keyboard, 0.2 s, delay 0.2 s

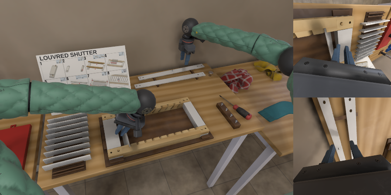R 232 628 966, -1 100 -1, 32 0 -95, 47. L -108 650 457, -48 88 0, -88 -48 0, 14. Base. Camera 736, 0 70 72, 100 -1 0

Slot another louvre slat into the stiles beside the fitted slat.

L> a34 r2 s16 k1 e11 l4
